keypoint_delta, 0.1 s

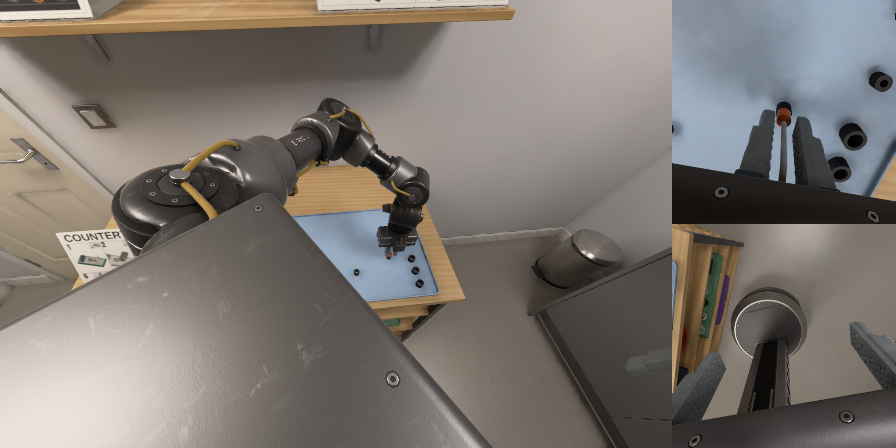R 409 341 -12, 0 100 0, 62 0 -78, 110. L 183 706 400, 0 100 0, 100 0 6, 18. Base. Head 52 54. Camera 753, 0 81 59, 100 0 0

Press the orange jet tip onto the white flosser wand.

R500500500 L499500500501499501501500500 B500500500 E499500
